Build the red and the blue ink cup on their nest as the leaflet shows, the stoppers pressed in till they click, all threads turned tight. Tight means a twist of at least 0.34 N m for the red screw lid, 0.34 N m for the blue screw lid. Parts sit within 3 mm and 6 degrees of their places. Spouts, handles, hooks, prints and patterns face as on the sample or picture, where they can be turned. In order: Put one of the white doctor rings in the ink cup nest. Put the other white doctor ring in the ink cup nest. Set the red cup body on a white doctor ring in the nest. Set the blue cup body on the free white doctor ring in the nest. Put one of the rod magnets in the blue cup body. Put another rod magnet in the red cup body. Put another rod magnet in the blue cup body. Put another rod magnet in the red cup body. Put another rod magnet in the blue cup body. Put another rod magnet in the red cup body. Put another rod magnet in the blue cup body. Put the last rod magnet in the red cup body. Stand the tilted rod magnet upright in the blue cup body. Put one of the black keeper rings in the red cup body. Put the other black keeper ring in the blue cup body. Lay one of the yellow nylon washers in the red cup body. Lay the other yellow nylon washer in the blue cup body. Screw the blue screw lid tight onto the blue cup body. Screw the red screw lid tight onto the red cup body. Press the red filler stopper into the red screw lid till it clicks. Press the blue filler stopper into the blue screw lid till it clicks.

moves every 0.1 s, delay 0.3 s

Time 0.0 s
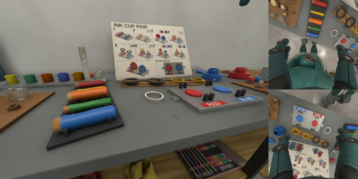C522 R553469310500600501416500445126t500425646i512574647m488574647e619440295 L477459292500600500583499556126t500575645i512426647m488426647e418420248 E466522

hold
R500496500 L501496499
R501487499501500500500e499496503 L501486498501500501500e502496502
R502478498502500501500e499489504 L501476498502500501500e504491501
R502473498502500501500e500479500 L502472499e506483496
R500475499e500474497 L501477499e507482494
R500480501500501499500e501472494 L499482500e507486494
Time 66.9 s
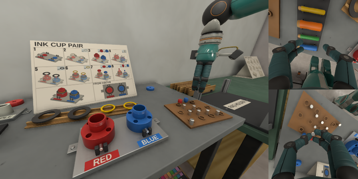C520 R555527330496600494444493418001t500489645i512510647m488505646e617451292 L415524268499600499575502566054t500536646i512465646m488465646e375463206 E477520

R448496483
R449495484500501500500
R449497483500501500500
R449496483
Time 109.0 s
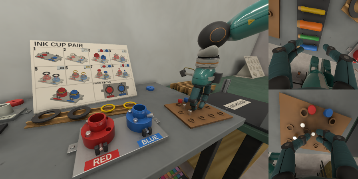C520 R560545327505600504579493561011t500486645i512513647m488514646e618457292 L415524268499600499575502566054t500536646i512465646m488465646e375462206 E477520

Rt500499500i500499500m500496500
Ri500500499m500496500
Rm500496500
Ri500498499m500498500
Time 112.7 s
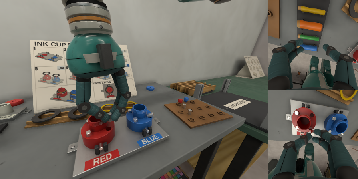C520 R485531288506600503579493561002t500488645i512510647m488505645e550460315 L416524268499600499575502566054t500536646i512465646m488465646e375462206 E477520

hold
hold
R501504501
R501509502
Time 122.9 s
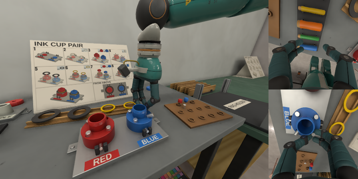C520 R507537312496600505439493579001t500489645i512510647m488504645e583462313 L415524268499600499575502566054t500536646i512465646m488465646e375462206 E477520

Rt500496499i500504499m500505500
R500499500t500495500i500504500m500508501
R500494500500501500500m500508501
R502488501500503501500i500502500
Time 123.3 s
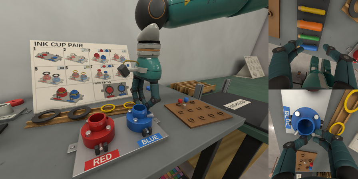C520 R507537312496600505438494579007t500486645i512513647m488507645e583462313 L415524268499600499575502566054t500536646i512465646m488465646e375462206 E477520

R508484503500510501500m500504501
R515483505500517500500
R523487507500527500500m500502501
R530493510501535500500
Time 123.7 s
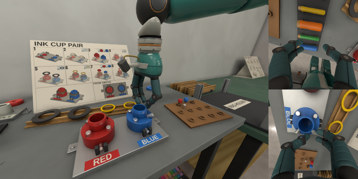C520 R508532313496600505444493583016t500483645i512516647m488514646e585460312 L415524268499600499575502566054t500536646i512465646m488465646e375462206 E477520

R534497511500539500500
R536499512500541500500
R536500513500542500500e524493486
R536500513500542500500
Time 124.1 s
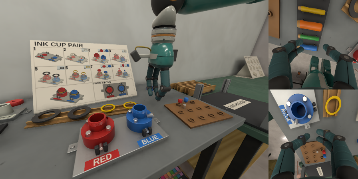C520 R521529317499600507490493599017t500483645i512517647m488516647e596457308 L415524268499600499575502566054t500536646i512465646m488465646e375462206 E477520

R536499512501542500500
R536501512501541500500
R533504512500538500500
R529508510500534500500
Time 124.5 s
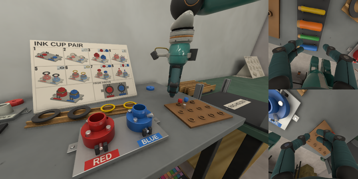C520 R537528323504600506551493586017t500483645i512517647m488516647e606454301 L415524268499600499575502566054t500536646i512465646m488465646e375462206 E477520

R520514507500524500500
R512519504500514500500
R506517503501507500500
R502513501
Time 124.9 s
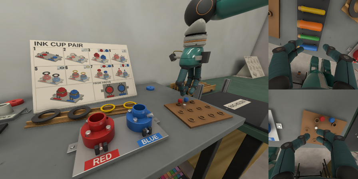C520 R549532328506600503586493551017t500483645i512517647m488516647e613455296 L415524268499600499575502566054t500536646i512465646m488465646e375462206 E477520

R500507500
hold
hold
R500506500
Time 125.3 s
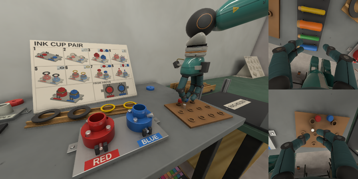C520 R550538328506600504589493546017t500483645i512517647m488516647e613457297 L415524268499600499575502566054t500536646i512465646m488465646e375462206 E477520

R501513500
R501517500
R500516500e495503504
R500510500
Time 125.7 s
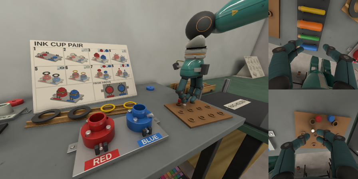C520 R551541328506600503589493546017t500483645i512517647m488516647e613458297 L415524268499600499575502566054t500536646i512465646m488465646e375462206 E477520

hold
hold
hold
Rt500503500i500495500m500496500
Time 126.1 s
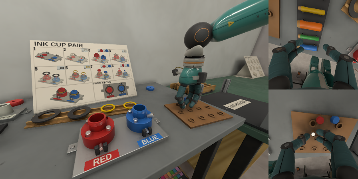C520 R551545328506600504589493546017t500483645i512517647m488516647e612459298 L415524268499600499575502566054t500536646i512465646m488465646e375462206 E477520

Rt500504500m500495500
Rt500504500i500495500m500495500
Rt500504500i500494500m500495500
Rt500504500i500495500m500495500
Rt500502501i500497500m500495500
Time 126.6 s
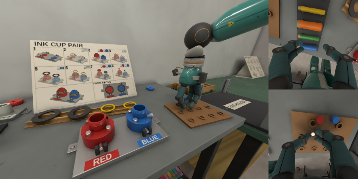C520 R551545328506600504589493546009t500486645i512512647m488512647e612459298 L415524268499600499575502566054t500536646i512465646m488465646e375462206 E477520

Rt500499500i500500499m500494500
Rt500503499i500496498m500498499
Rt500506497i500494497m500498498
Ri500494498
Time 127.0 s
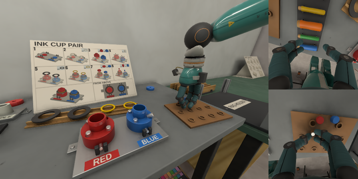C520 R551545328506600504589493546004t500487646i512511647m488507647e612459298 L415524268499600499575502566054t500536646i512465646m488465646e375462206 E477520

Rt500506498i500493498m500499499
hold
hold
R500494500t500504498
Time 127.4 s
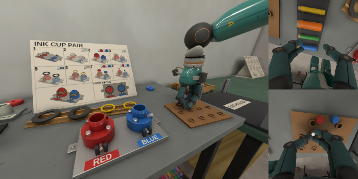C520 R551545328506600504589493546001t500489645i512510647m488504645e612459298 L415524268499600499575502566054t500536646i512465646m488465646e375462206 E477520

R500486499
R499475499
R498466499499499500500
R494461498499496500500
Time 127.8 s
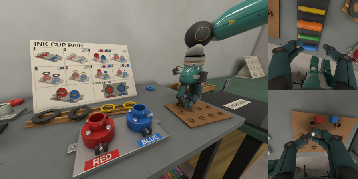C520 R551542328506600504589493546001t500489645i512510647m488504645e613458297 L415524268499600499575502566054t500536646i512465646m488465646e375462206 E477520

R488462496500492500500
R478472492500485500500
R467483487500477499500
R458494484499470499500
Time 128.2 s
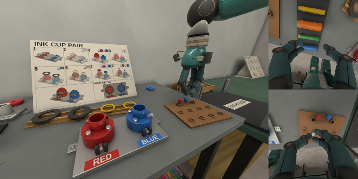C520 R548526327506600504585493551001t500489645i512510647m488504645e613453296 L415524268499600499575502566054t500536646i512465646m488465646e375462206 E477520

R452501482499466500500e466503523
R450505481500465500500e462504523
R449505481500464500500e460505522
R450505481500464500500e458506519
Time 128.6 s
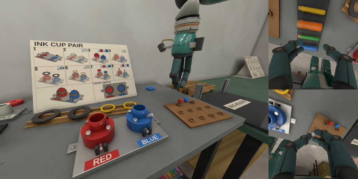C520 R531523320504600505557493582001t500489645i512510647m488504645e602453303 L415524268499600499575502566054t500536646i512465646m488465646e375463206 E477520

R450505481500464500500e456507517
R449504481500464500500e454506514
R450506481499464500500e453507511
R452506482500466500500
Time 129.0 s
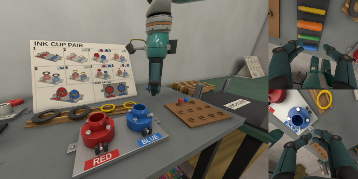C520 R509524311501600507505493600001t500489645i512510647m488504645e583455312 L415523268498600499575502566054t500536646i512465646m488465646e375462206 E477520

R457509483500469500500
R466511487500475500500
R475512491500482501500
R487511495500490501500
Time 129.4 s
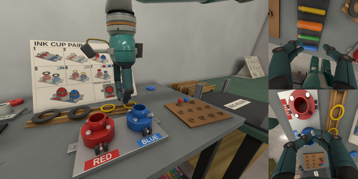C520 R488527303498600506455493589001t500489645i512510647m488504645e563459315 L415524268499600499575502566054t500536646i512465646m488465646e375462206 E477520

R495509498500496500500
hold
hold
hold
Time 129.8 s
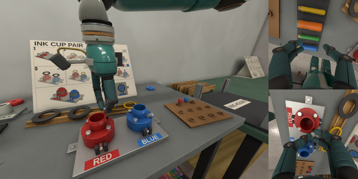C520 R481532300496600506440493580001t500489645i512510647m488504645e556462316 L416524268499600499575502566054t500536646i512465646m488465646e375462206 E477520

R500505501
R500510502
R500510501
R500506501
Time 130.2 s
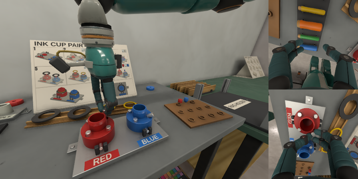C520 R481533300496600506440493580001t500489645i512510647m488504645e556463316 L415524268499600499575502566054t500536646i512465646m488465646e375462206 E477520

R500504500
R500503500
R500502500
hold
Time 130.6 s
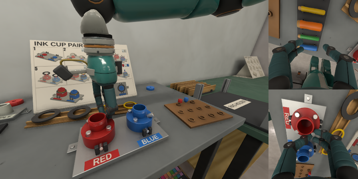C520 R481536300496600506440493580001t500489645i512510647m488504645e555465316 L415524268499600499575502566054t500536646i512465646m488465646e375462206 E477520

hold
R500500500500499500500t500502500i500496499
R500500500499499500500t500499500i500499500
R500500500499499499500t500498500i500501500m500502500
R500501500499500499500t500497500i500503500m500503500
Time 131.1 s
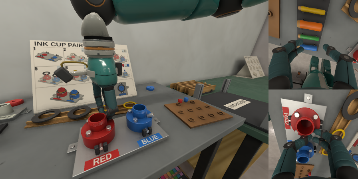C520 R481537300496600506440493579001t500489645i512510647m488504645e555465316 L415524268499600499575502566054t500536646i512465646m488465646e375462206 E477520

R500500500499500499500t500496499i500504499m500505500
R500499500499501499500t500497500
R500493500499501499500i500504500m500504500
R499486500t500500501i500502500m500505501
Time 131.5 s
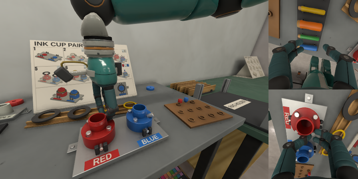C520 R481537300497600504439495579006t500486645i512513647m488507645e555465316 L415524268499600499575502566054t500536646i512465646m488465646e375462206 E477520

R496477502499502500500
R493472504499503500500i500500499m500504501
R495481503i500499500
R498494500t500499500m500502501
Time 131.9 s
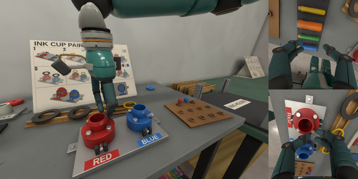C520 R480531300498600502441497580012t500484645i512516647m488512645e555462316 L416524268499600499575502566054t500536646i512465646m488465646e375462206 E477520

hold
R500500500
R497499502t500496500i500504500m500504500
R485496508500504500500t500488500i500512500m500512500
R472494516500509500500t500480500i500520500m500520500
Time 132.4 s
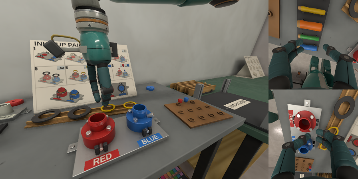C520 R479526301499600502442498581014t500484646i512515647m488515647e554460315 L415524268499600499575502566054t500536646i512465646m488465646e375462206 E477520

R461499522500513500500t500475500i500525500m500526500
R455505525500514500500t500476500i500525500m500525500e457503490
R456510525501514500500
R460513523501512501500
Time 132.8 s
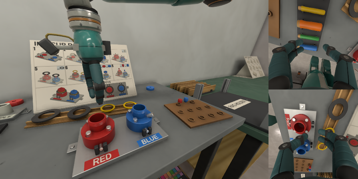C520 R470525306499600502449498586042t500470646i512528647m488528647e543461314 L415524268499600499575502566054t500536646i512465646m488465646e375462206 E477520

R471518517501509501500i500504499
R482521512501506501500
R491519506
R497514502
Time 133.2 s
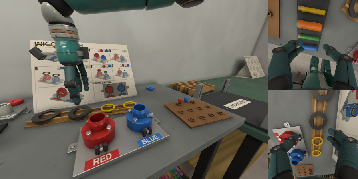C520 R452530315500600501467499594081t500450646i512549647m488548647e526465308 L415524268499600499575502566054t500536646i512465646m488465646e375462206 E477520

hold
R500502500
hold
hold
